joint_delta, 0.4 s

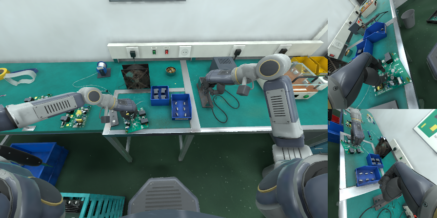R joints 58 53 -51 105 74 -89 -22, 476 -203 192, 8 11 -99, 64 76 14, 0, tips 21 44 80, 17 46 124, 6 43 74, -10 40 66, -22 39 60. L joints 54 85 -113 94 110 -37 -44, 463 150 35, 0 0 -100, -36 93 0, 2, tips 15 -34 124, 16 -58 126, 6 -44 74, -10 -40 66, -21 -39 60. Torso joints 503. Base. Head -2 54. Camera 106 -3 604, 58 -2 -81, -4 -100 0

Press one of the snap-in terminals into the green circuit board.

Rt500500500i499502500m500500500r500500501l500500501 L495508526485516471494498t500495500i501508500m500500500r500500500l500500500 B500500500
